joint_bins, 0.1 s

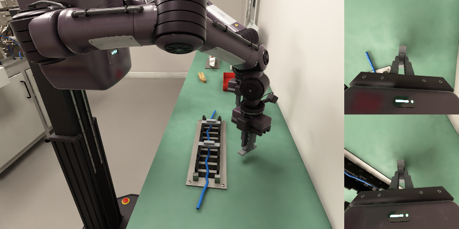R joints 96 6 -123 69 -61 16 -70, 550 -40 57, 0 0 -100, 72 -69 0, 13. L joints 97 33 -122 81 -62 10 24, 545 223 53, 0 -1 -100, 91 -41 0, 13. Torso joints 806. Base. Camera 453 -666 524, -20 85 -49, 98 20 -6

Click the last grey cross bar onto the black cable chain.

131 143 137 151 121 117 159 0 137 125 125 141 127 129 120 0 127 128 128 128
